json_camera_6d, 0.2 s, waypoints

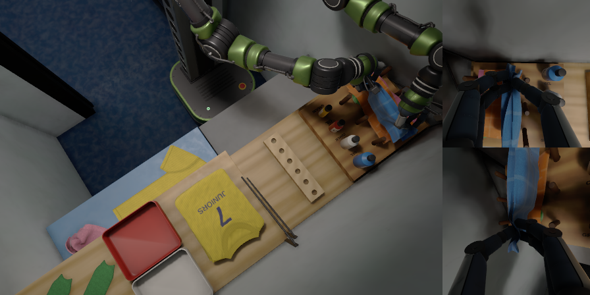R 463 -207 921, 64 9 76, -65 59 47, 0, tips 0 -8 142, 12 6 146, -12 8 144. L 557 -66 894, 30 52 80, -85 53 -3, 0, tips 0 0 143, 12 -20 145, -12 -15 145. Base. Camera 1376, 0 -19 -98
{"right": {"position": [0.463, -0.207, 0.921], "rotation": [0.410, 0.798, -0.441, -0.651, 0.595, 0.471], "gripper": 0.000, "thumb": [0.000, -0.008, 0.142], "index": [0.012, 0.006, 0.146], "middle": [-0.012, 0.008, 0.144]}, "left": {"position": [0.557, -0.066, 0.894], "rotation": [0.435, 0.673, -0.598, -0.850, 0.526, -0.027], "gripper": 0.000, "thumb": [0.000, 0.000, 0.143], "index": [0.012, -0.020, 0.145], "middle": [-0.012, -0.015, 0.145]}, "base": [0.000, 0.000, 0.000]}

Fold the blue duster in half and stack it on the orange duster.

{"right": {"position": [0.451, -0.197, 0.932], "rotation": [0.414, 0.796, -0.442, -0.647, 0.599, 0.471], "gripper": 0.000, "thumb": [0.000, 0.004, 0.136], "index": [0.012, -0.007, 0.139], "middle": [-0.012, -0.002, 0.140]}, "left": {"position": [0.557, -0.061, 0.918], "rotation": [0.437, 0.671, -0.600, -0.849, 0.528, -0.028], "gripper": 0.001, "thumb": [0.000, -0.016, 0.133], "index": [0.012, -0.009, 0.141], "middle": [-0.012, 0.000, 0.140]}, "base": [0.000, 0.000, 0.000]}
